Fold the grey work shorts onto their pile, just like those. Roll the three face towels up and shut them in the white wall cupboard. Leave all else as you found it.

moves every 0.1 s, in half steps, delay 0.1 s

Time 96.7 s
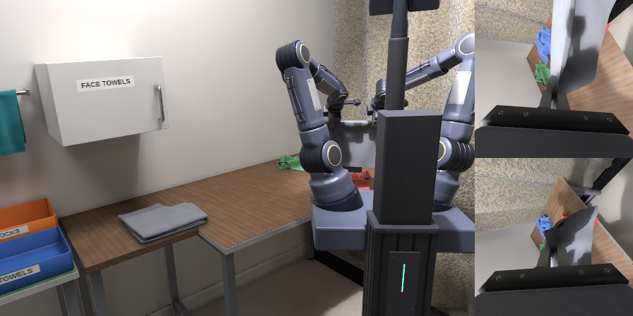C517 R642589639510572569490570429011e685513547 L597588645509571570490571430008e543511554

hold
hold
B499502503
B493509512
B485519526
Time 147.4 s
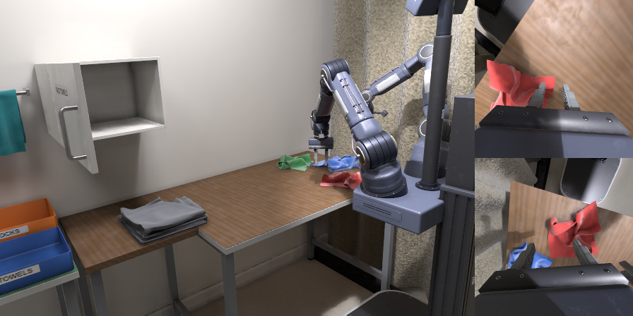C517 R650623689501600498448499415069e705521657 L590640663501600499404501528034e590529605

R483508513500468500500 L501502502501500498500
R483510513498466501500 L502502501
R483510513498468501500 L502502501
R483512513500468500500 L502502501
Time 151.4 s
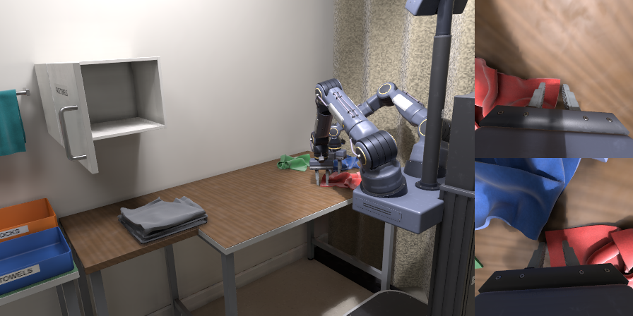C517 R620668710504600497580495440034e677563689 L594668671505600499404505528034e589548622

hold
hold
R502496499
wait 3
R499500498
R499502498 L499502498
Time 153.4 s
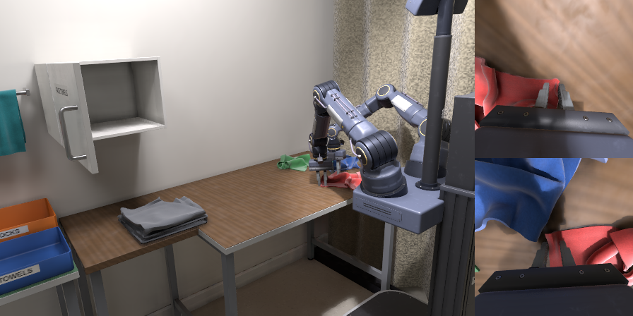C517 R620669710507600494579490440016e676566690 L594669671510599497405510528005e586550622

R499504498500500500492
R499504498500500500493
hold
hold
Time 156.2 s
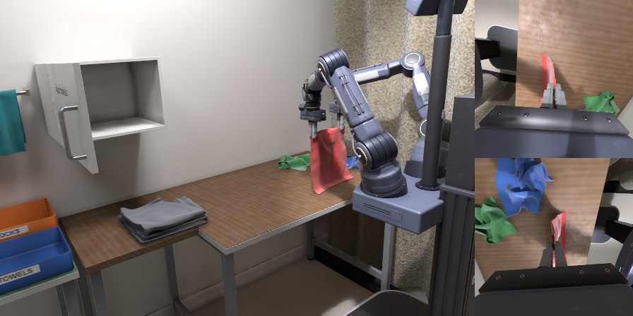C517 R621601696499600500565501424004e694528667 L578601658500600501435500576004e583519583

R492420471499512498500 L471420485500512500500
R492420469500512500500 L471420485500512500500
R492426469500512500500 L471428485500512500500
R494452479500508500500 L482454488
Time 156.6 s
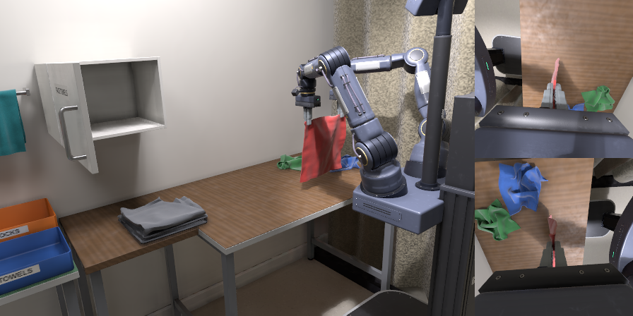C517 R620585690500600500559500419004e693524662 L572585655500600501442500581004e582518578

hold
hold
hold
hold
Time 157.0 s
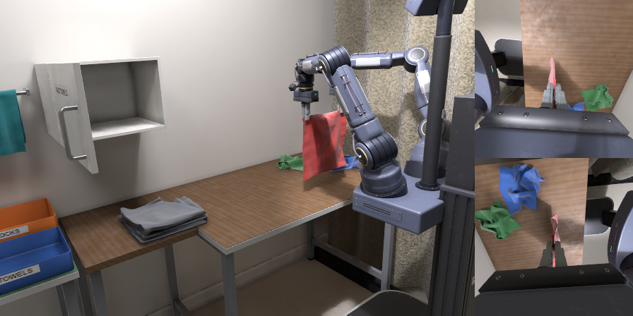C517 R619583689500600500558500418004e693524661 L571583655500600500442500582004e582518577

L499498498
R501498498500502500500
hold
hold
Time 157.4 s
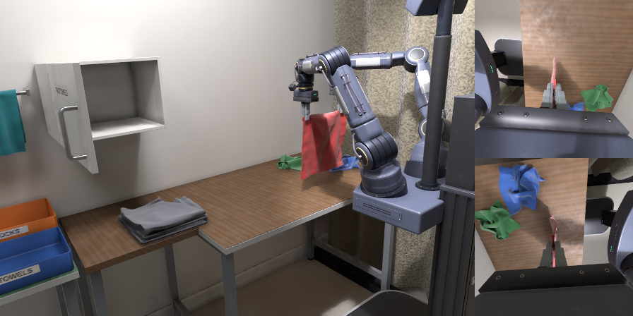C517 R619583689500600500557500418004e693524661 L571583655500600500442500582004e582518577

hold
hold
hold
hold
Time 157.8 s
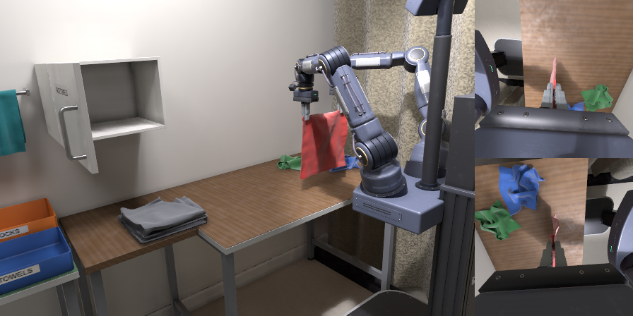C517 R619583689500600500557500418004e693524661 L571583655500600500442500582004e582518577

hold
hold
hold
hold
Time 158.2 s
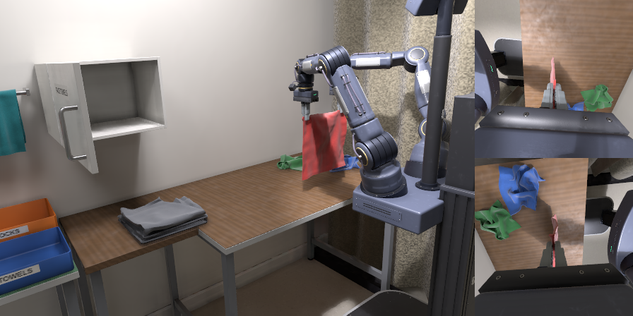C517 R619583689500600500557500418004e693524661 L571583655500600500442500582004e582518577

hold
hold
hold
hold
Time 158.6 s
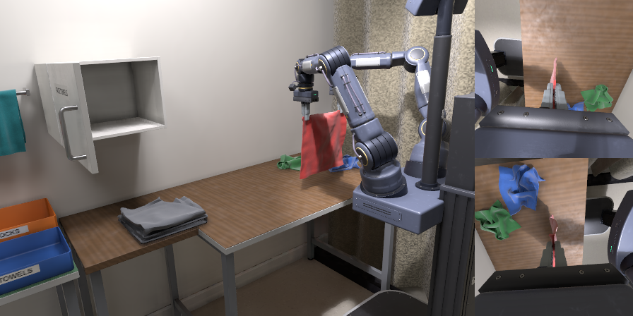C517 R619583689500600500557500418004e693524661 L571583655500600500442500582004e582518577

hold
hold
hold
hold
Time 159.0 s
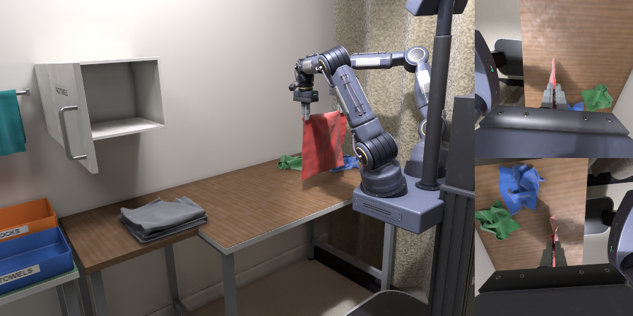C517 R619583689500600500557500418004e693524661 L571583655500600500442500582004e582518577

hold
hold
hold
hold
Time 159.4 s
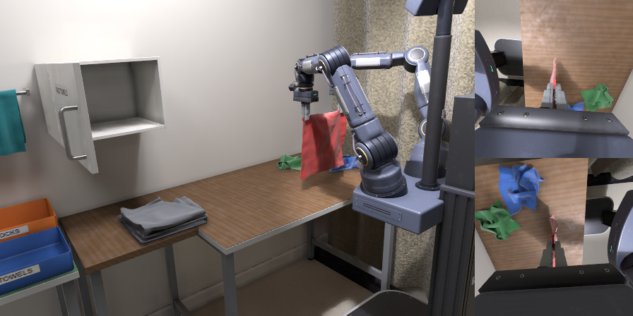C517 R619583689500600500557500418004e693524661 L571583655500600500442500582004e582518577

hold
hold
hold
hold
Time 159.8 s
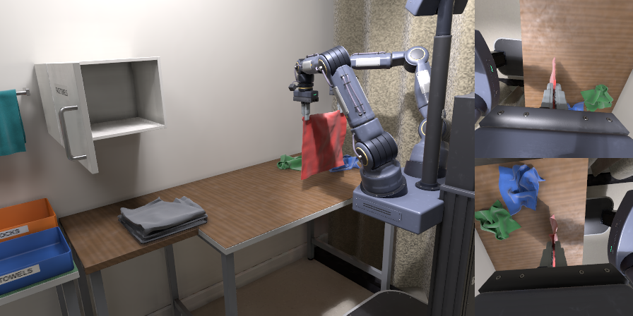C517 R619583689500600500557500418004e693524661 L571583655500600500442500582004e582518577

hold
hold
hold
hold
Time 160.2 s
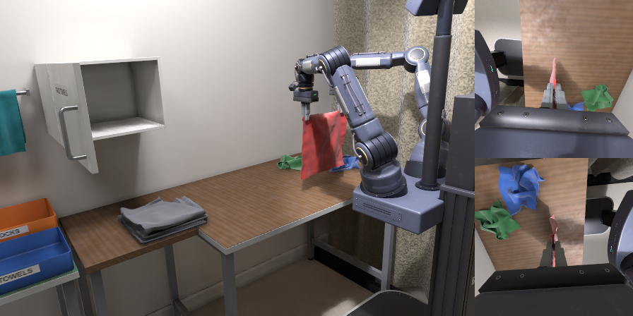C517 R619583689500600500557500418004e693524661 L571583655500600500442500582004e582518577

hold
B500501500
B501507500
B502518500
L499500496500502500500 B503531500
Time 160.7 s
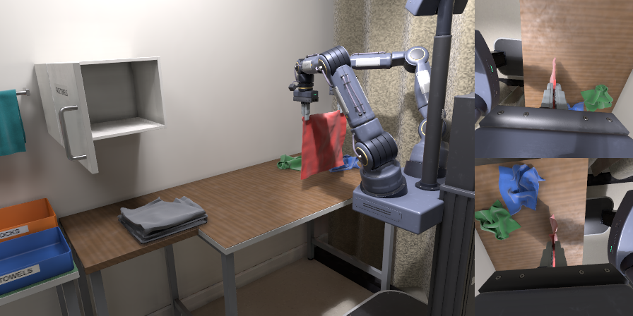C517 R618583689500600500557500418004e690524660 L570583655500600500442500582004e580518576

B503542500
R496498495 B504550500
B505559499
L499498498 B506564499
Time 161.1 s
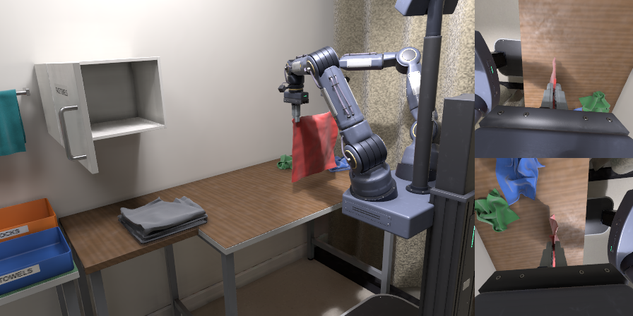C517 R603583679500600500557500418004e673524650 L554583645500600500443500582004e562518566

B507567500
B507568500
B506570500
B506567500
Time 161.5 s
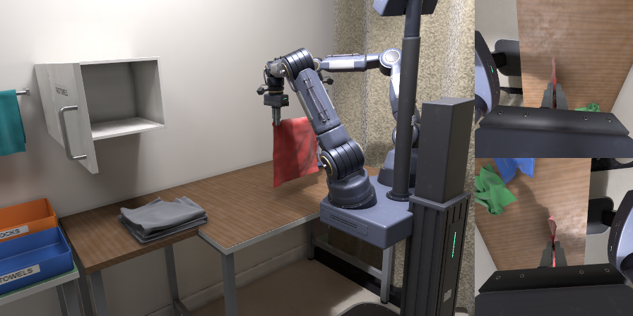C517 R578583666500600500557500418004e649524636 L530583632500600500443500582004e538518552

B505561500
B505555500
B504545500
B504536500
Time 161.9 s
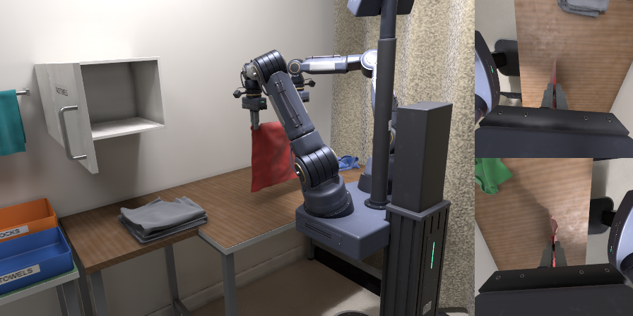C517 R557583653500600500557500418004e629524624 L508583619500600500443500582004e518518541

B502525500
B501513500
hold
hold
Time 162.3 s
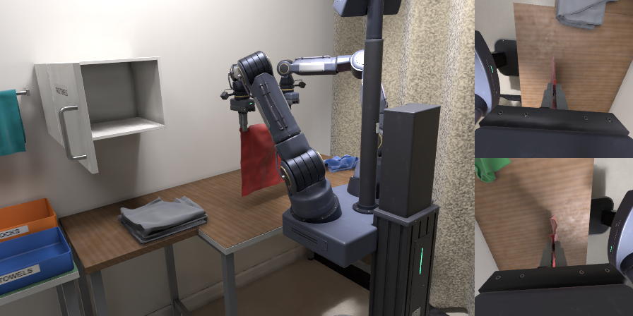C517 R549582649500600500557500418004e623524621 L500583615500600500443500582004e512518537

hold
hold
hold
hold
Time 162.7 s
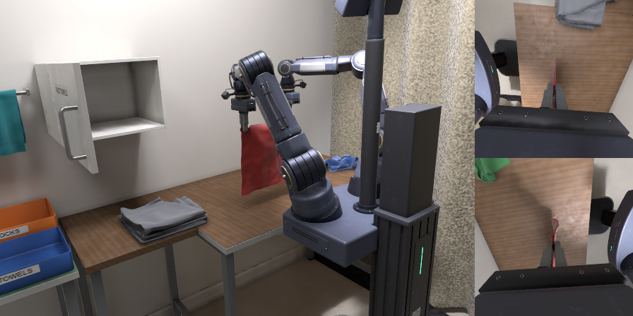C517 R549583649500600500557500418004e623524621 L501583615500600500443500582004e512518537

hold
hold
hold
hold
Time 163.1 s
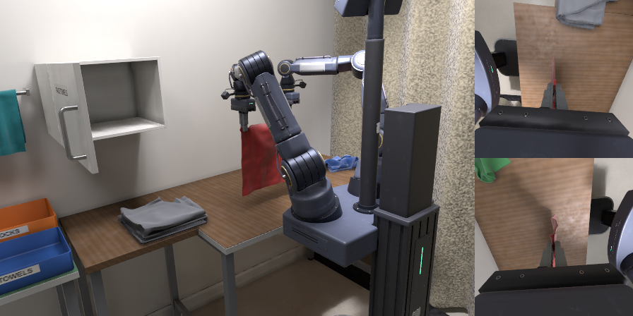C517 R549583649500600500557500418004e623524621 L501583615500600500443500582004e512518537

hold
hold
hold
hold
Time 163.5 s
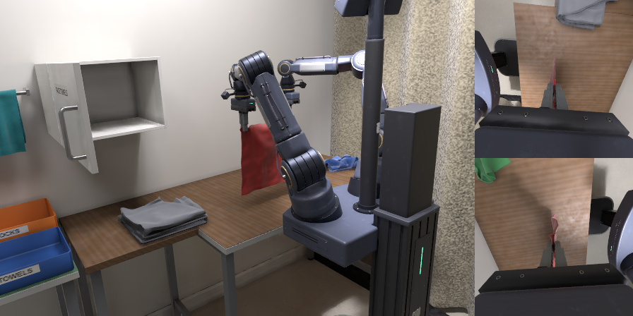C517 R549583649500600500557500418004e623524621 L501583615500600500443500582004e512518537

hold
hold
hold
hold
hold
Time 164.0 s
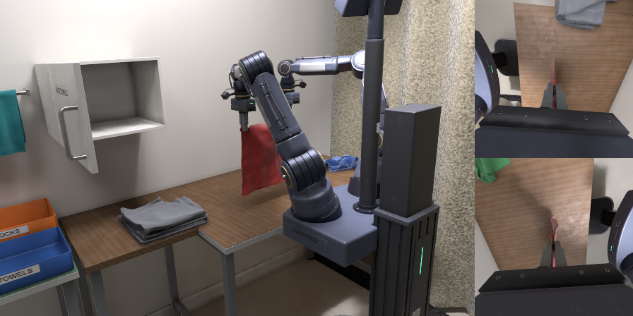C517 R549583649500600500557500418004e623524621 L501583615500600500443500582004e512518537

hold
R485500521502500501500 L482500519502500501500
R468502544505500503500 L462502542505500503500
R457508557505502503500 L452508552505500503500
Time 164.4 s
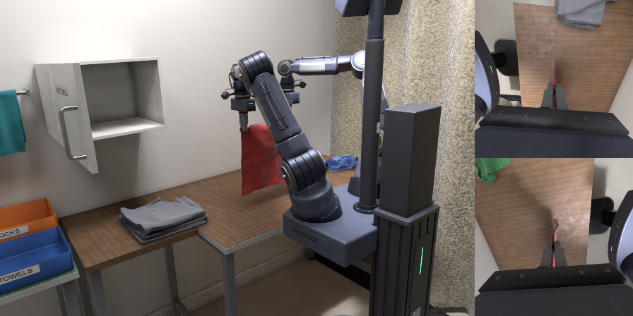C517 R548583652499600501557501418004e619526623 L498583618499600501443499582004e511519541

R459510555505502503500 L454510552505500503500
R462512552505500505500 L457510549505502505500
R466512551505500505500 L459512546505502505500
R466516551507500504500 L461516546505500505500
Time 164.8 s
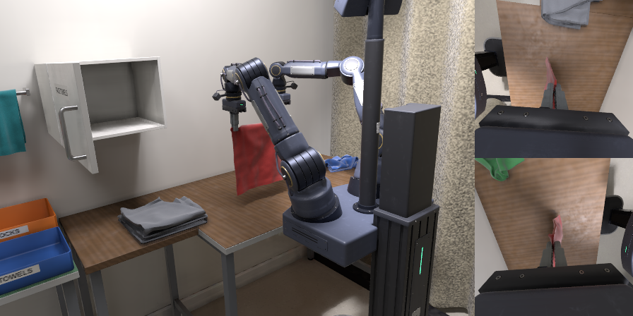C517 R539585664497600503557505418004e611531628 L489585629497600504443495582004e508525551

R466518549507500504500 L460518544505500505500
R466524549507500504500 L461522546507500504500
R466528551508502506500 L461526548508500506500
R467534553510502506500 L461534548508500508500
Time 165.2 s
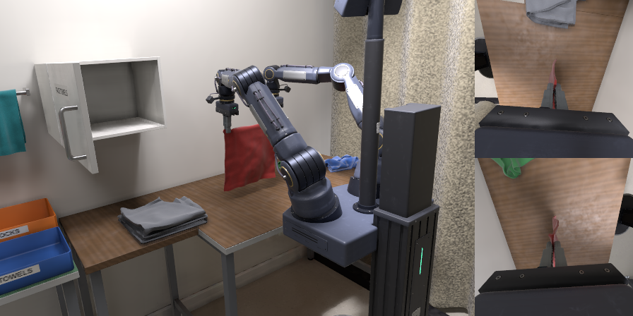C517 R531590674494600507557509418004e602538632 L480590639495600508443491582004e506532560

R469540548510500506500 L464540543508500508500
R481544530509500504500 L476544527508500506500
R495548512507500504500 L490548509507500504500
R511550489 L508550485
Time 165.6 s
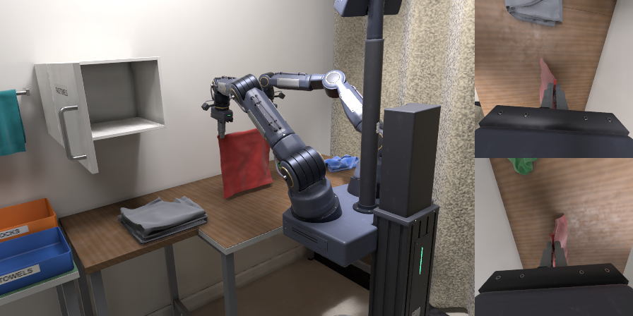C517 R525599682491599513556516419004e599543635 L474599647491599513444484581004e504537564

R524552473 L519550470
R531552463 L526552460
R533552460e538488504 L528552457
R533548460e536490503 L528550457
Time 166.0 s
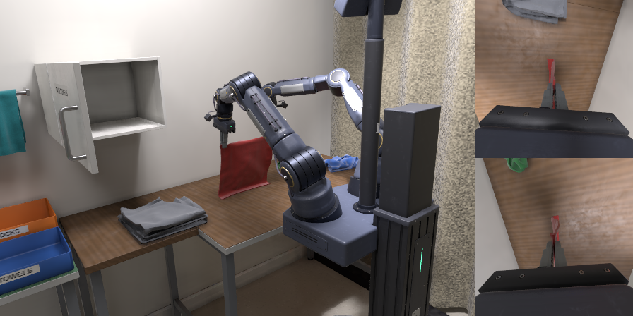C517 R529610677490599514556517419004e606540635 L478610642490598514444483581004e504532558

R531546463502502501500 L526546460501500502500
R532546458 L527546455
R534544458 L529544455502500501500
R534542458 L529540455
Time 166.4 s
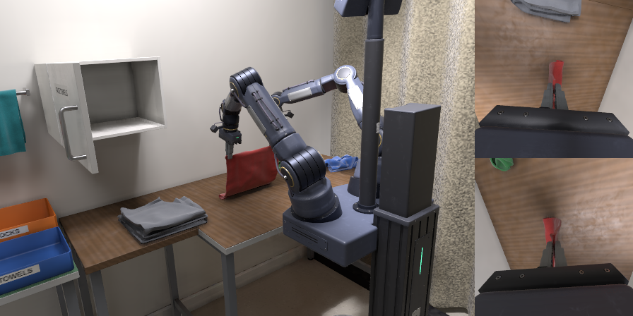C517 R535619669489598515556518419004e612537634 L484619634489598515444482581004e505529554

R534542456502500499500 L531542452
R533542454 L531542452501500502500
R534540456502500501500 L529540453
R535542455 L531540452502500501500
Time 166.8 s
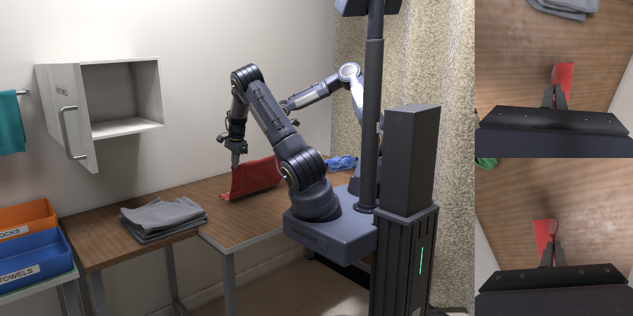C517 R541628660489598516556519420004e615534632 L490628625489598516444481581004e506526551

R535540455 L531540452
R534540456 L531542452
R534542456502502499500 L529542453
R534542456 L529542453
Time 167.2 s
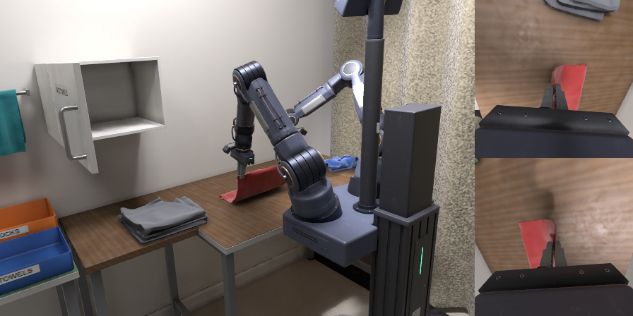C517 R547637652488598516556520420004e616532631 L496637617489598517444480581004e508525550

R534542456 L531542452
R534544456500500500500 L529544453501500502500
R534546456 L529544455
R534546456e485504500 L531544454
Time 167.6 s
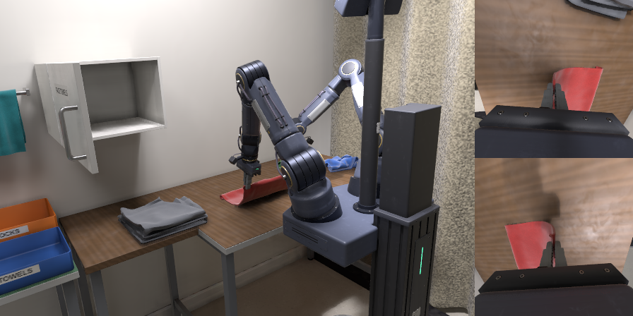C517 R553646643488598517556520420004e613532630 L501646608488598517445479581004e511525553

R532542456e482506501 L531544452
R534542456 L531542452
R535540453 L531542452
R537538453498500499500 L532538450498500499500
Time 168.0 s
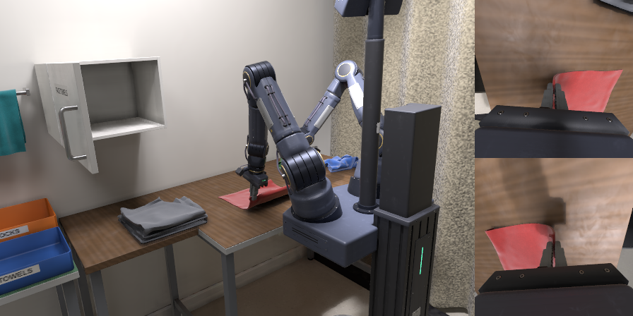C517 R559655635488598517556520420004e608533629 L507655600488598517445479581004e519526560

R536536451495500497500 L533536447495500497500
R538534450494502493500 L533534447492500494500
R538530450492502494500 L533530447490500494500
R526518466495500495500 L521518463
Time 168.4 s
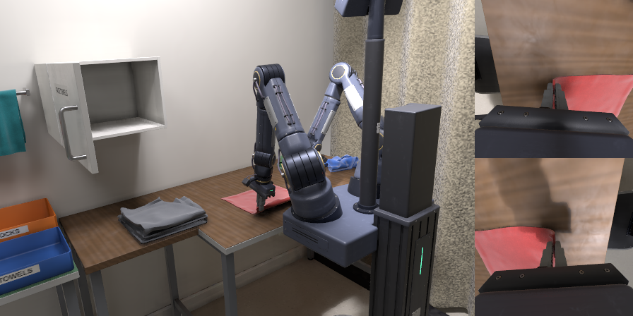C517 R565663625491599513556516419004e603535629 L514663590491599514444484581004e525529567

L510506483
hold
hold
R504498499492502492500 L500498494488498493500
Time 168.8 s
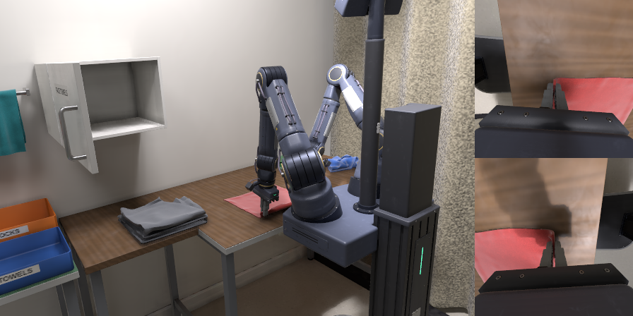C517 R567664623492599511557514419004e603535630 L516665587492599512444485582004e526529568

R504494501481502484500 L499494496478498487500
R500494500474502482500 L495492497475498484500
R502494499474502482500 L497492497474500482500
R502496499474500482500 L499492498474500480500
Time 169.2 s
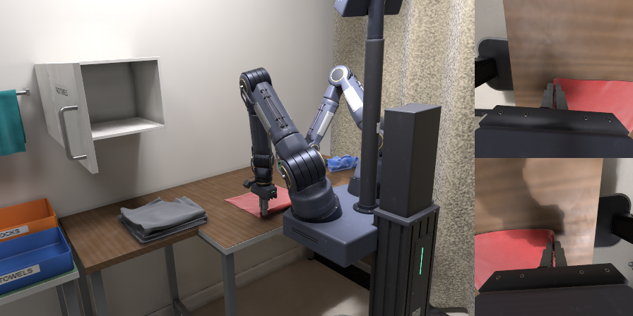C517 R567664623501600499557499418004e608540635 L516664587500600499443501582004e506533561

R502496499474500482500 L499494498474500480500
R502496501472500481500 L498496499472500483500
R501496502472502481500 L498496501472500483500
R499498502474502480500 L497496503472500483500
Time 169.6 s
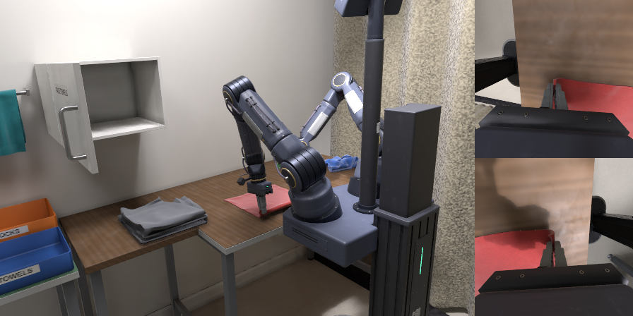C517 R566663624513597481555477420004e610548642 L515663588513597481444523580004e496540560

R499500502474500482500 L496498501474500482500
R499500504472500483500 L496502501474500480500
R497502505472500483500 L497502503474500482500
R496502507474500482500 L495504505472500483500
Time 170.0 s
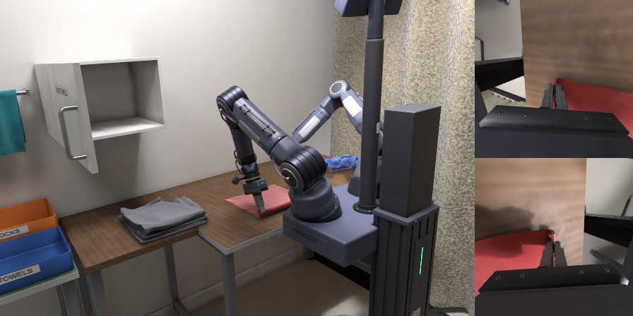C517 R565663625525590464550456426004e607558647 L514664589526590464449544574004e491549564

R496504507474500482500 L494504508472500483500
R496504507474500482500 L494504508472500483500
R494506510474500482500 L494504508474500482500
R494508510474500482500 L492506508474500482500
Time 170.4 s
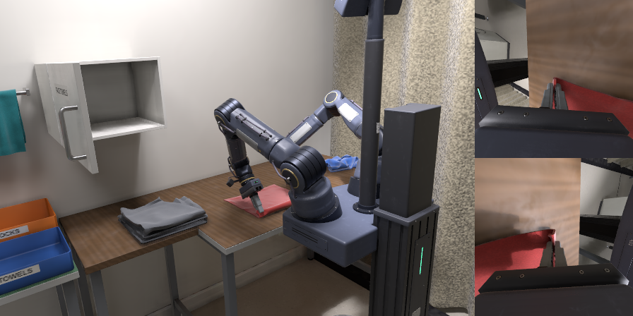C517 R564665627535578448544438435004e602569649 L513665592536578449455563564004e489561570

R494508510477500483500 L492508508477500483500
R497504505485500490500 L495506504485500490500
hold
R501498498
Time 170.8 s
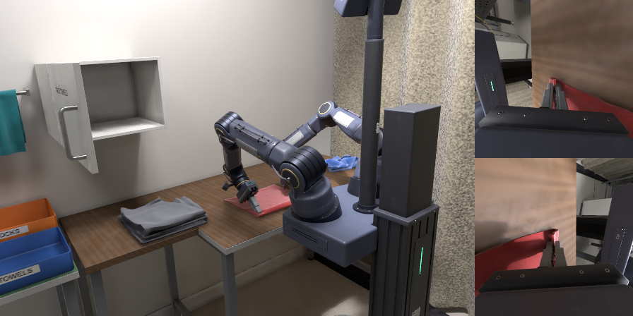C517 R563666629542567438537425445004e597577650 L512666593543566439462575554004e488570574

hold
hold
R501496498500498500514 L502494499501502502515
R501492496502496499500 L504490499
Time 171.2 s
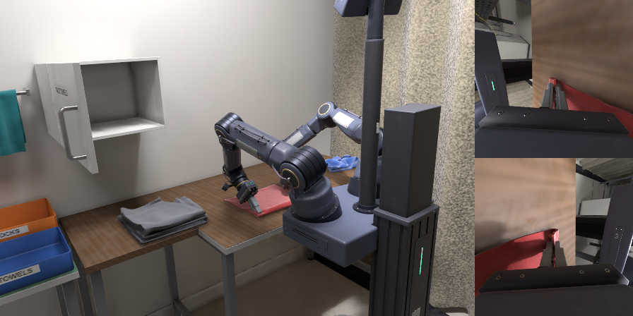C517 R563666629542566438537425445004e597577650 L512666593543567439462575555004e488570574

R501492496 L503490497501502502500
R498494501 L500494500
R491496511503500503500 L491496513505500503500
R482496524508500508500 L482496526510500506500
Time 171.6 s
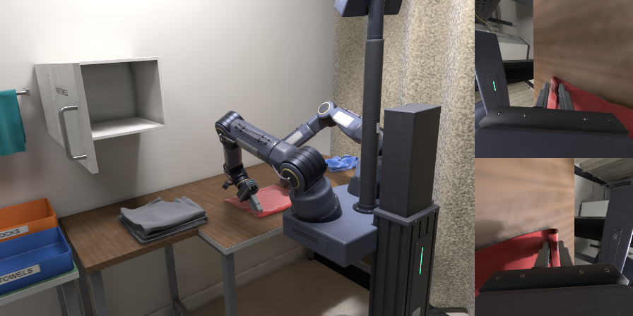C517 R562665629543568440538426444018e597576650 L511665594542568439461574556019e489569574

R480492524515500510500 L483492528515500510500
R482486519518500512500 L487488522518500512500
R485478512520500513500 L493478514520500513500
R486472508523500515500 L498470515521500515500
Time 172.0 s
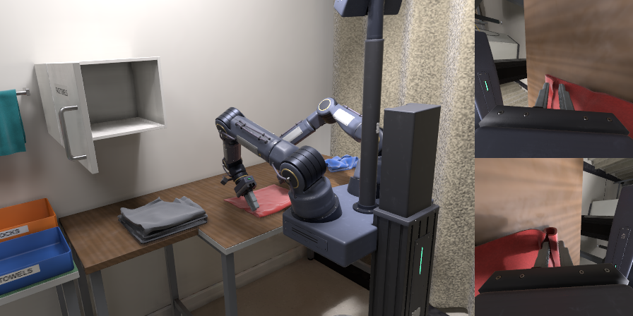C517 R558662634537577448544437436018e598570648 L508662599536577448456563564019e490563572

R485466504523500517500 L502464516523500517500
R484464502523500517512 L504464515525502516512
R485468498523500517500e521452486 L504470514523500517500
R486474495525500516500 L508474512523500517500
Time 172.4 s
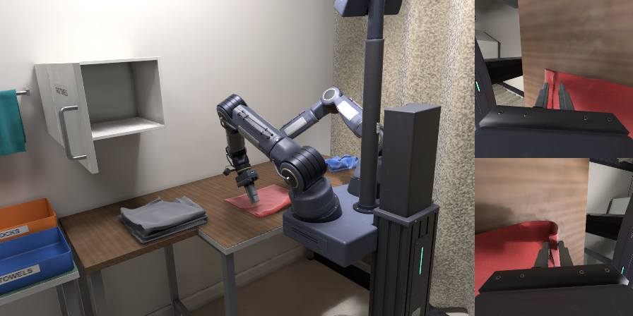C517 R554656634527589462551454427018e602558645 L508656603526589462450546573019e493550567

R490480492523500517500 L510480508523500517500
R492482488523500517500 L515482502525500516500
R495484481523500517500 L520484497525500514500
R497484474523500517500 L525484493523500515500
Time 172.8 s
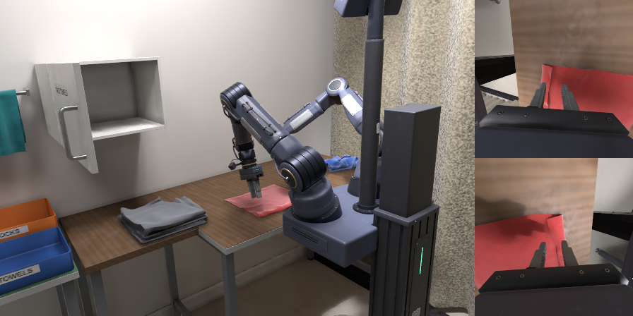C517 R553652632516596478555473421030e606548641 L511652604515596477445527579031e497540561

R502486468523500517500 L530486488523500517500
R505490465523500515500 L533488485523500517500
R506492461525500514500 L537492482523500517500
R506492461523500515500 L536494480521500515500
